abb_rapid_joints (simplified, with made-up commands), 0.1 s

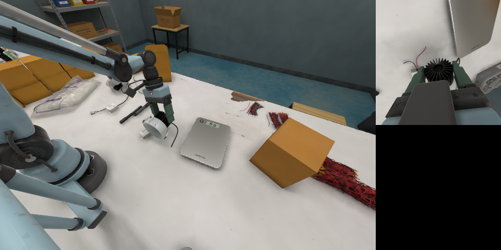R joints 10 16 129 -21 98 -9, 316 -133 96, -19 -32 -93, -1 -95 33, 68. Camera 66 -400 463, 55 34 -76, 52 -85 0
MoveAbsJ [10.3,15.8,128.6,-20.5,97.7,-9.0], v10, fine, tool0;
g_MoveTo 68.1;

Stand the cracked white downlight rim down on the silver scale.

MoveAbsJ [10.8,11.8,126.9,-23.1,92.3,-2.0], v200, fine, tool0;
g_MoveTo 58.1;
